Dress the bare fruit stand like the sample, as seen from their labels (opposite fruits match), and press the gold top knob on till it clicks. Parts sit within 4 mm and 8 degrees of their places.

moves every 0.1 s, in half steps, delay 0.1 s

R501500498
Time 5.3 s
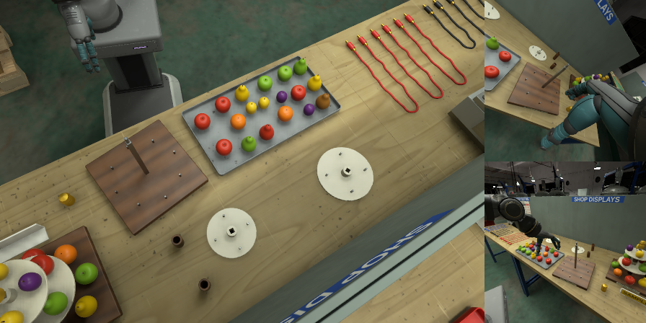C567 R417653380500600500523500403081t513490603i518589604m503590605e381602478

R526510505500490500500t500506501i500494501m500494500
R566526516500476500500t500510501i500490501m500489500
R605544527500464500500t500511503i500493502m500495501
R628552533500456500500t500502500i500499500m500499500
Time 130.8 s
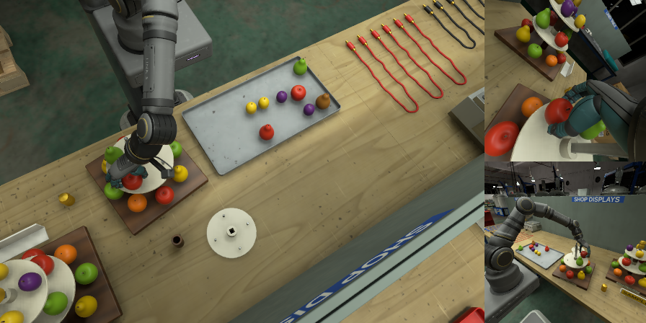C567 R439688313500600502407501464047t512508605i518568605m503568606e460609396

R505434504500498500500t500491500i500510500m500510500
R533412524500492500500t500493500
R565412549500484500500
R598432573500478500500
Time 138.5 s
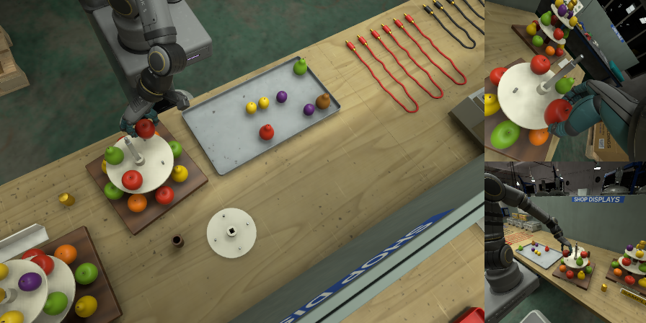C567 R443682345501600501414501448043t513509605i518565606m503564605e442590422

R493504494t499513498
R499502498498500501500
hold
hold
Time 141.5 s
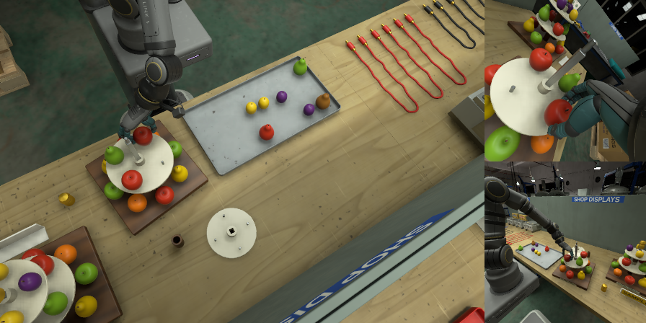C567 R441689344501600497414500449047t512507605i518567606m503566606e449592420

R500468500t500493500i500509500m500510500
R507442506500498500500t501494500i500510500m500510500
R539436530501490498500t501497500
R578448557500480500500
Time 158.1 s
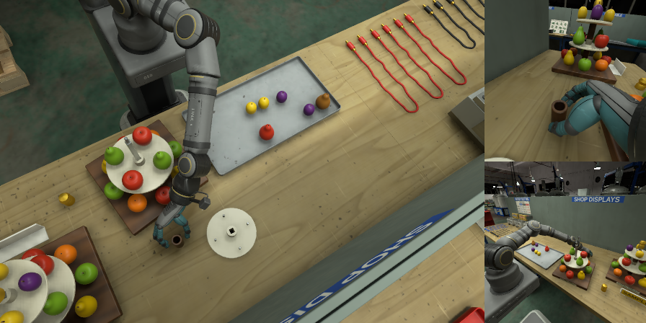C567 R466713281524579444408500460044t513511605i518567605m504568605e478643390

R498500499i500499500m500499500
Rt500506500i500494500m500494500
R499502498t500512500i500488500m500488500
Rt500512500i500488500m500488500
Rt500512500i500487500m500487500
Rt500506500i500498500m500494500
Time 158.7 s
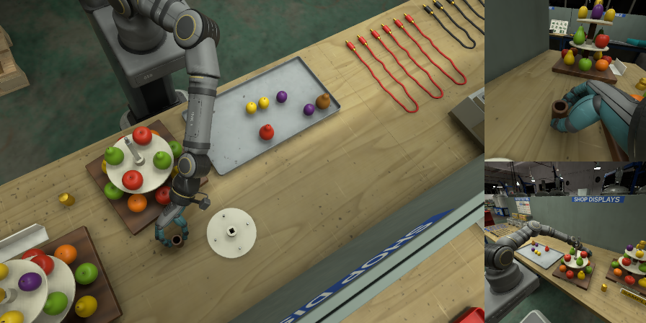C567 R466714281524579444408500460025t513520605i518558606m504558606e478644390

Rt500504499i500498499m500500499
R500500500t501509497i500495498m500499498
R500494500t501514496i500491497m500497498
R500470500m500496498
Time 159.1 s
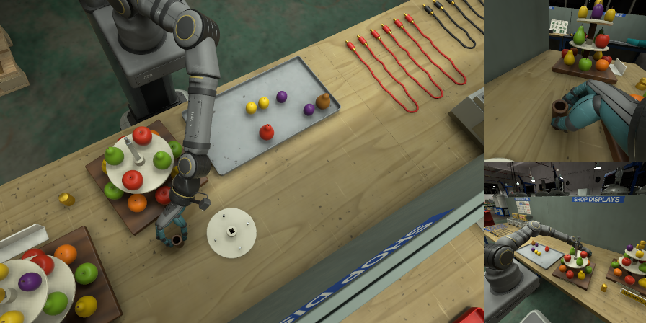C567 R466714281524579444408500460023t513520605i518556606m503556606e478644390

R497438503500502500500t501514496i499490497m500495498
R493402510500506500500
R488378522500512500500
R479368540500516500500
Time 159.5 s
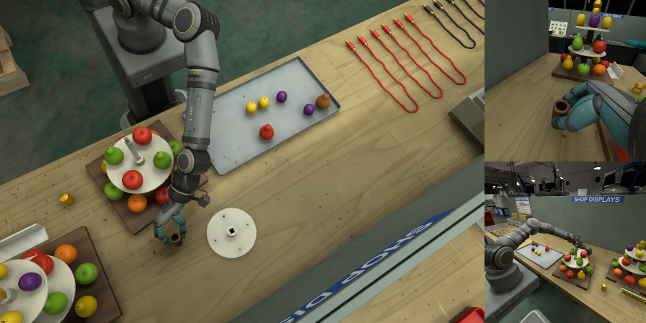C567 R466706281524579443408500461021t513521605i518556605m503555605e477638391

R472370557500520500500
R461378574500520500500
R453386587502522501500
R448396596502522501500
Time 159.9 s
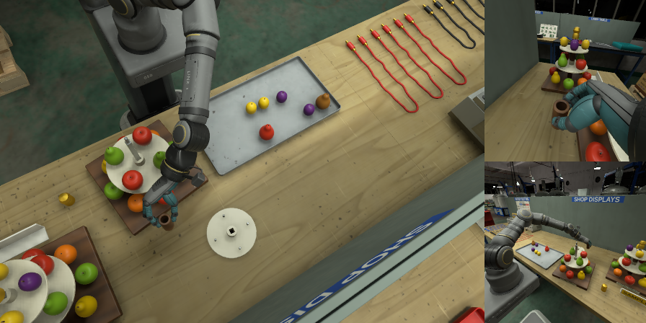C567 R462684289518578441405500470021t513521604i518556605m503555605e478623401

R445402601502522501500
R444406603500522500500
R444408605500524500500
R444410605500524500500
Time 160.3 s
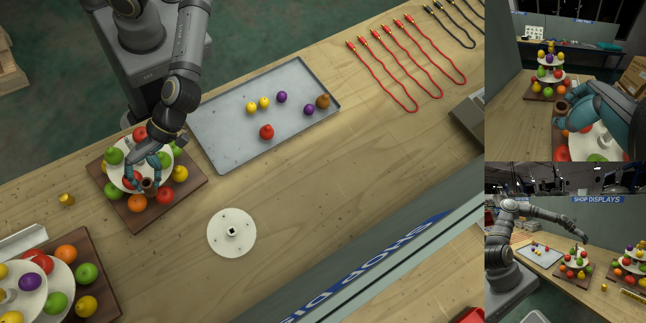C567 R453666306511579439402500482021t513522604i518556605m503555605e476611417

R445416601502522501500
R450436590502520501500
R458460576502518501500e480484565
R472482548
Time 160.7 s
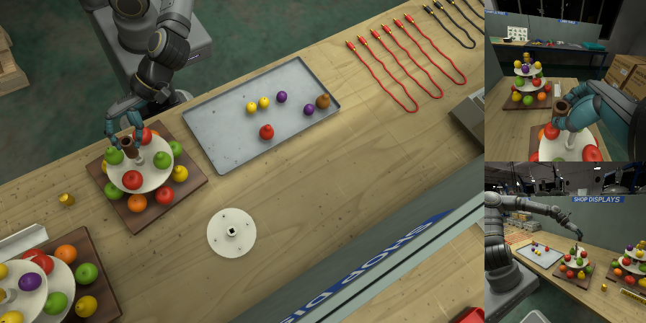C567 R444652323504579438400501494021t513522604i518556605m503555605e471603433

hold
hold
hold
hold
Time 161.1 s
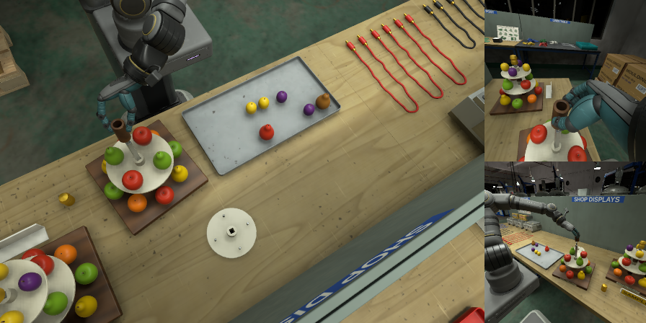C567 R440650329501579439400500499021t513522604i518556605m503555605e470603438

R498502499508500502500
R496506499514500502500
R497516497515500500500
R497524497
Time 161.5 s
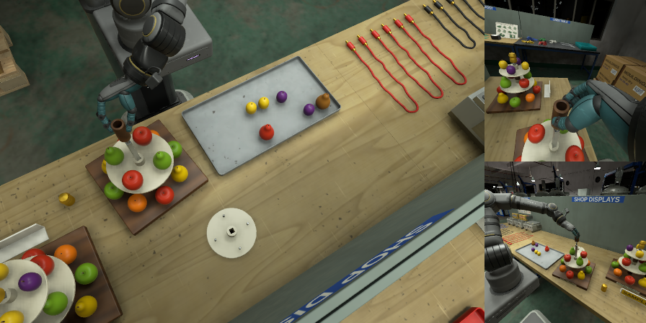C567 R440651330500582442400499499021t513522604i518556605m503555605e469602437

R499530498
R500530500
R500530500
R500528500
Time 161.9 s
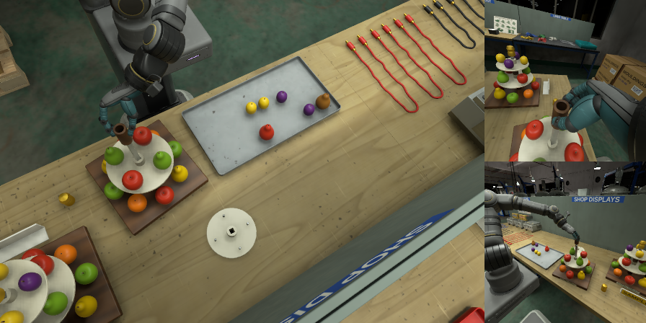C567 R440656329500583444400500499021t513522604i518556605m503555605e470602435

R498528499
R499528498
R498522499
hold
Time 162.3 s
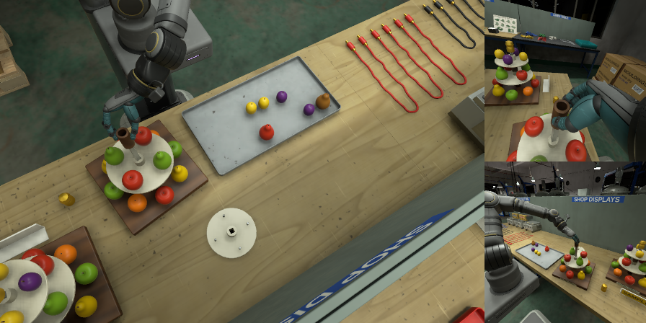C567 R440661330500583444400500499021t513522604i518556605m503555605e471604434

hold
hold
hold
R499534498
R501566496
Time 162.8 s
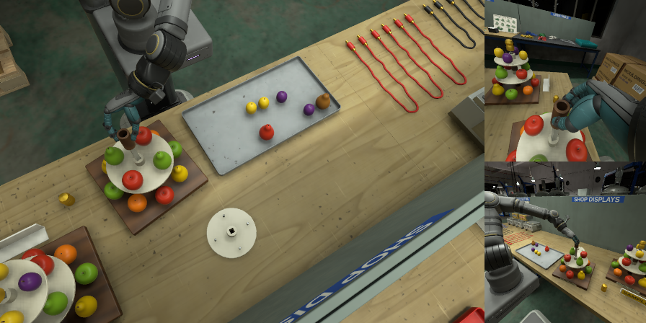C567 R440662330500583444400500499021t513522604i518556605m503555605e472604434

R499594496
R501596498
R498574499
R498548499500500500500
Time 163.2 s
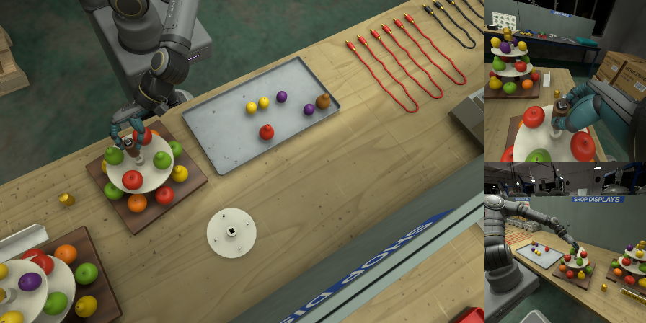C567 R440674329500583444400500499021t513521604i518556605m503555605e476608430

R498526499
R500514500
R500508500
hold
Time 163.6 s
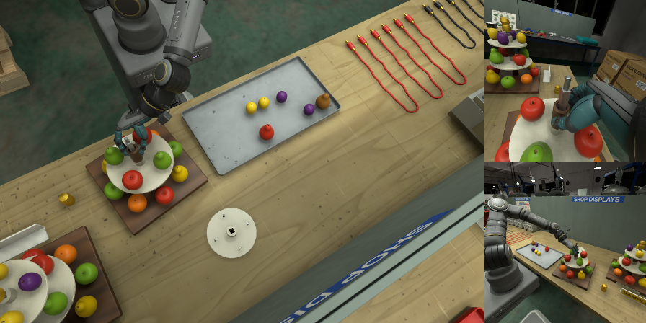C567 R440681329500583444400500499021t513521604i518556605m503555605e479611428

hold
R499500498t500510497i499493498m501497499
Rt500503500i500497500m500499500
R499498498t500499500i500501500m500501500
Rt500499500i500501500
Rt500499500i500502500m500502500
R499496502t500498500i500503500m500503500
R499474512t500495500i500506500m500507500
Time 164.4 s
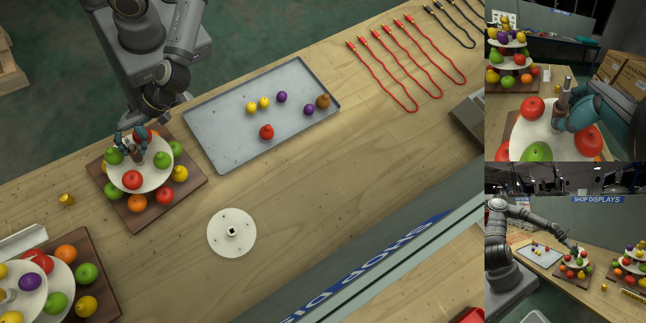C567 R440681329500583444400500499025t513519605i518557606m503556605e479611428

R498444520t500494500i500507500m500508500e475470537
R499406518500494500500e457456548
R499382502500490500500e449452542
R500392456498484499500e455460498
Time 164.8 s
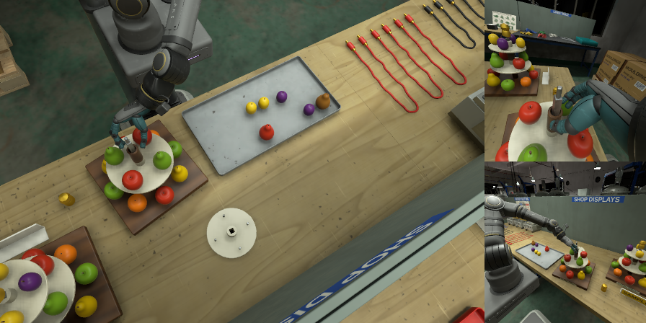C567 R440673332501583444400500499038t512514605i518564606m503564605e475607433

R505418408498482501500e469476448
R526464378496482501500
R553504376496482501500
R583540396496480499500
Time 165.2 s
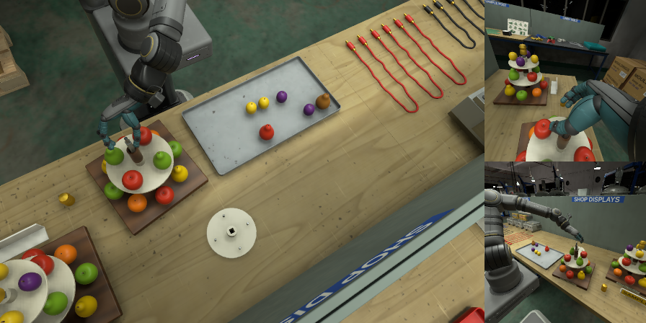C567 R441658321506583444401499489040t512513605i518565606m503565605e469602428

R604564419496480499500
R616580441497480497500
R621588455497480497500
R622594463497478497500
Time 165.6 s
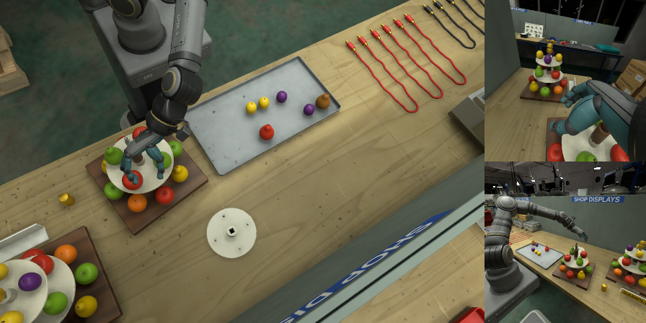C567 R457666306512581443402499479040t513513605i518565606m503565605e475610416

R623594468496478499500
R621596469496480499500
R618598471497480497500
R611604473499480498500
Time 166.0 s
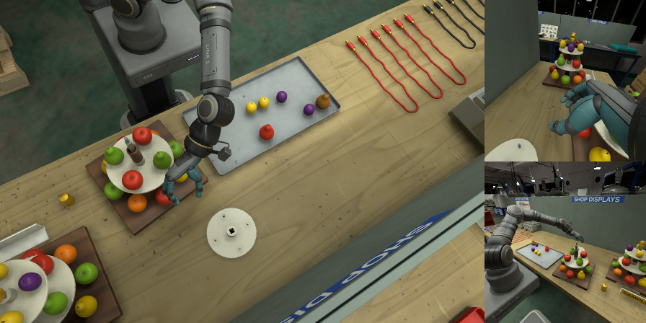C567 R478682300519580443406499467040t513513605i518565606m503565605e482622411

R600610476499480498500
R575608484499482498500
R549598489499486498500
R524566494499490498500
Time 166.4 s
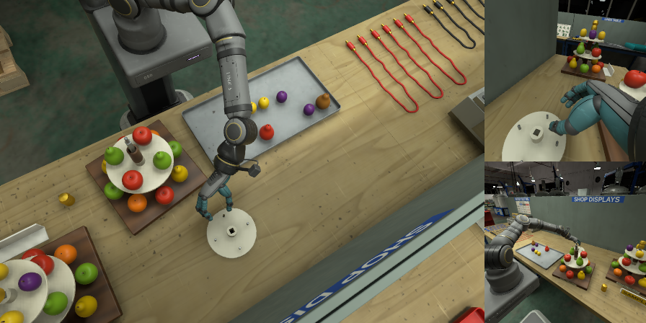C567 R495699296525580445410499457040t513513605i518565606m503565605e486636405

hold
hold
R498502499
hold
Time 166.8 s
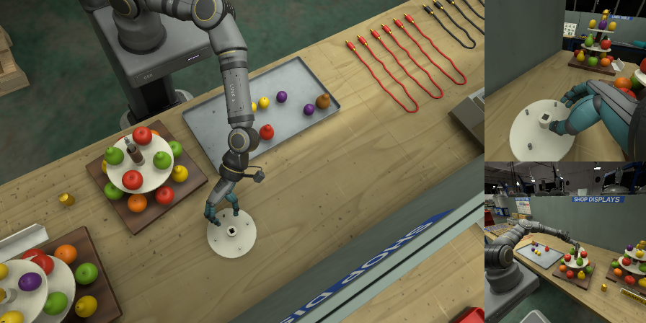C567 R499707295528579446411500454040t513513605i518565606m503565605e487642404

hold
R505516489t500498500i500502500m500503500
R510530480
R514542471
R515544469
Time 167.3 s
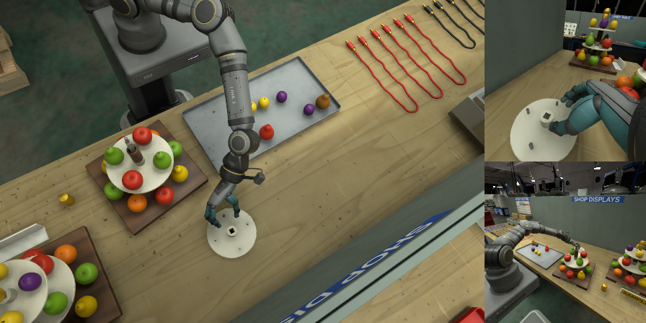C567 R500710294528579446412500453042t512512605i518566606m503567605e486644402

R514538473
R509530482
hold
R499506496
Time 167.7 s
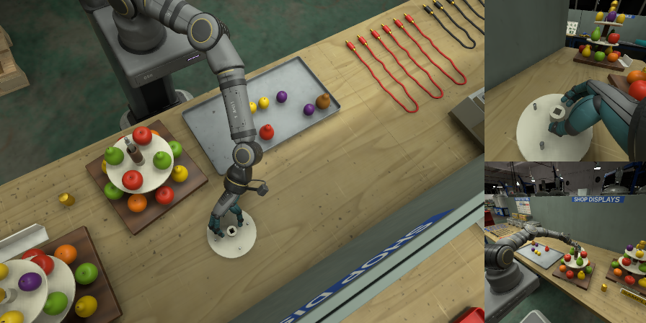C567 R502716289528579446411500454044t512511605i518567606m503568605e484652396

R501500498
hold
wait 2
Rt500506500i500494500m500495500
R499500498t500512500i500488500m500489500
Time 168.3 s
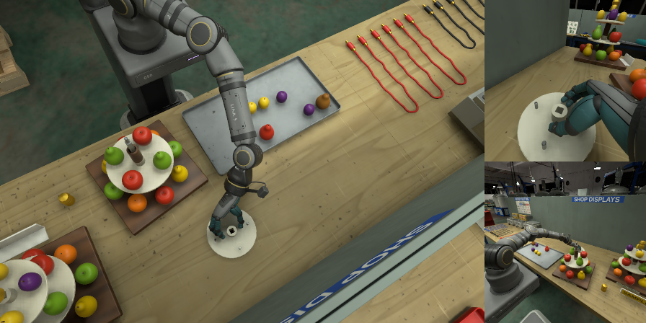C567 R502717289528579446411500453044t512511605i518567606m503568605e483653396

Rt500512500i500487500m500488500
Rt500512500i500486500m500488500
Rt500501499i500497499m500494500
Rt501505498i499496498m501502499
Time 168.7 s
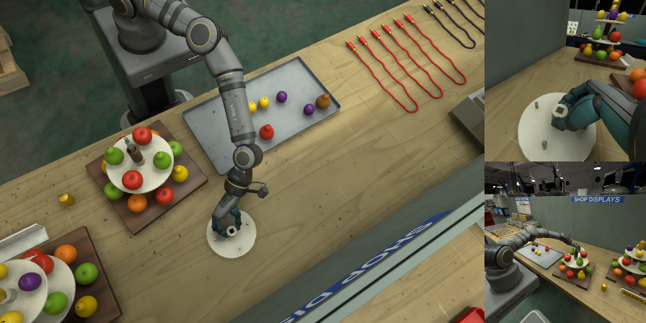C567 R502717288528579446411500453023t512520606i518556607m503555606e483653395

Rt501511497i499494497m501502499
R500494500t502515496i499492497m500501499
R498468499t501513497m500498499
R495436505500502500500i500490497m500497499
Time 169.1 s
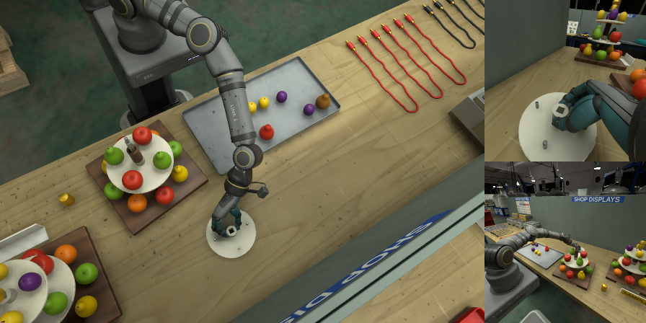C567 R502717288528579446411500453023t512522604i518557606m503557605e483653395

R481404522500514500500i500489497
R465388544500528500500t502512497
R447384564500542500500
R435386575500552500500
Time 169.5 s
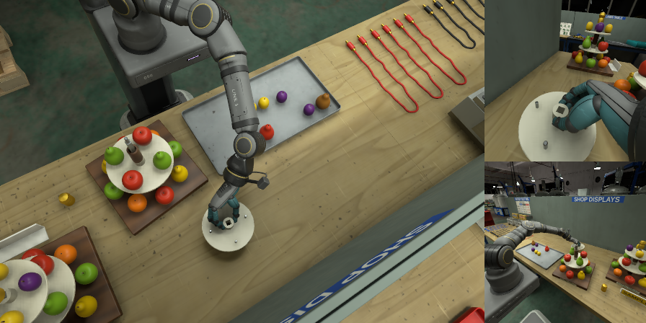C567 R499702293524579443408500462022t512521604i518556605m504557605e485644400

R429390582500556500500
R427392583502556501500
R427392583501556502500
R427392583501556502500
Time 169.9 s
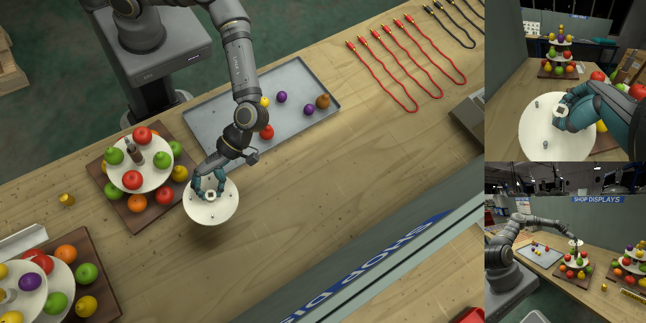C567 R487684306506579439400501491022t512521604i518556605m504557605e487631410

R429392584499558502500
R429392584500558500500
R428394582500558500500
R422396578502556501500
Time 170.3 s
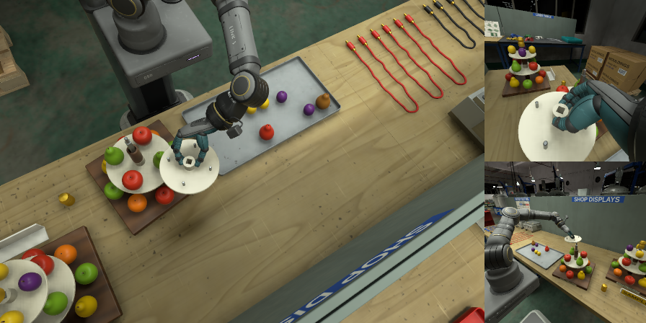C567 R475666320486579440403501523022t512521604i518556605m504557605e485622418

R412400571501556502500
R400412561501556502500
R385442532499556502500
R379478502500556500500
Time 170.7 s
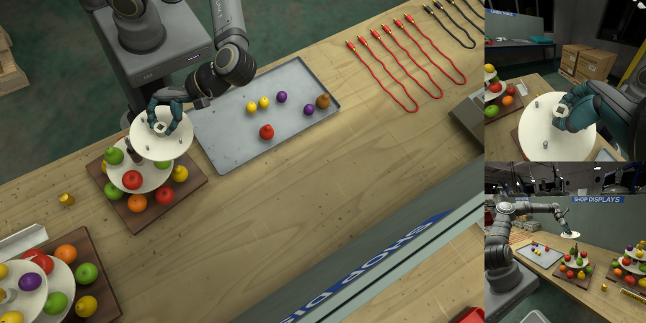C567 R460650332468579448415500552022t512521604i518556605m504557605e481616421

R391516480500550500500
R416538473502540501500
R450536480501526502500t503512497m500497499
hold
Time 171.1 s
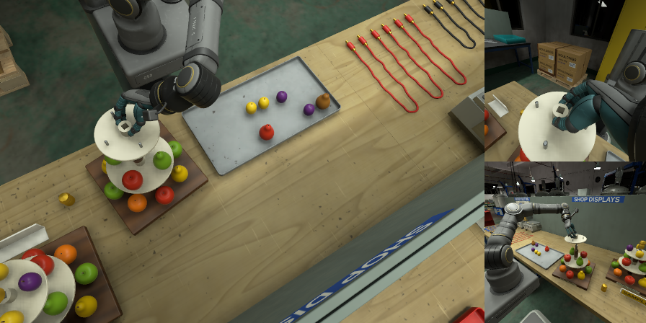C567 R442652330455579459432500574022t512521604i518556605m504557605e479617411

hold
hold
hold
R500504500501498496500
R501508498504498493500
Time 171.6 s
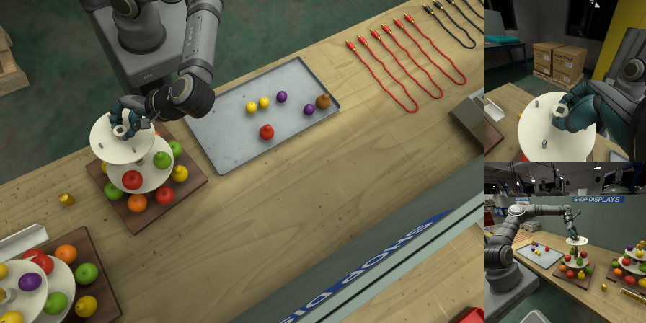C567 R440654329453579460435499576022t513521604i518556605m503556604e479619407

R501516498
R499522498
R498528499
R500530500
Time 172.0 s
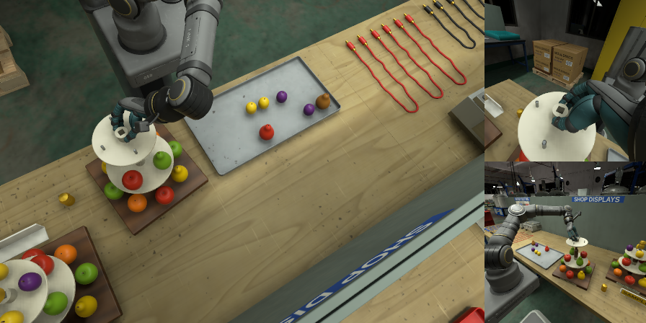C567 R441656329456581461434500575022t513521604i518556605m503556604e478619407

R500530500
R500528500
R498528499
R498528499
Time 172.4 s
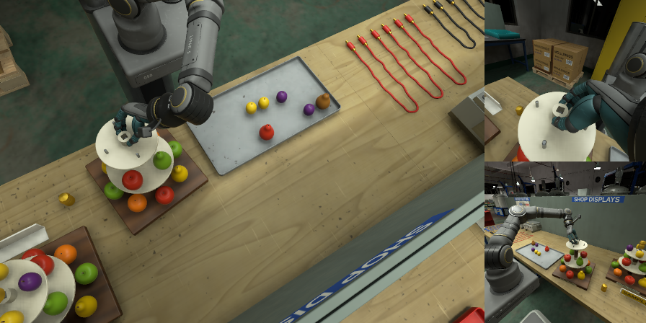C567 R441662329456581461434500575022t513521604i518556605m503556604e479620407

R498520499
hold
hold
hold
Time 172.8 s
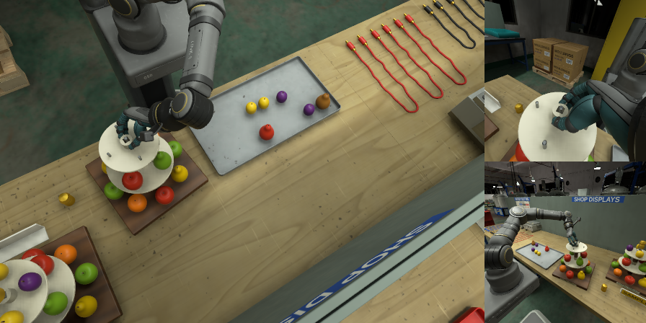C567 R441665329456581461434500575022t513521604i518556605m503556604e480622407

R500510500
R500520500498498499500
R500526500
R500524500
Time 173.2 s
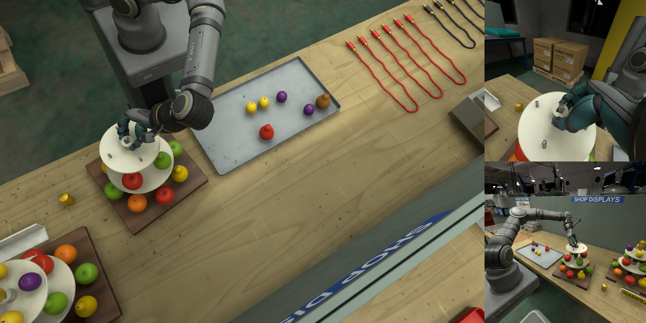C567 R441668329456581461434500575022t513521604i518556605m503556604e480622407

R500518500500500500500
R500512500
hold
R498502499
